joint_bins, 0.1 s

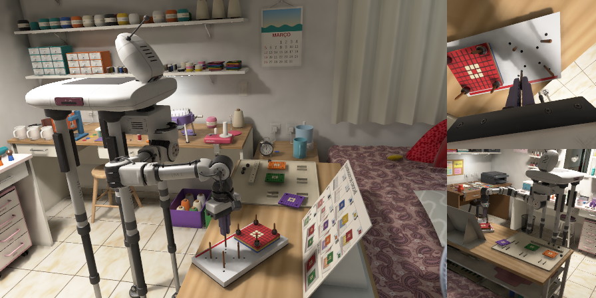R joints 93 96 -83 100 97 -96 39, 618 -346 98, 0 0 -100, -52 -86 0, 5. Torso joints 555. Base. Camera 923 -1232 723, -30 89 -34, 95 30 -5

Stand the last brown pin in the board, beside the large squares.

128 127 127 129 127 129 128 0 128 128 128 128
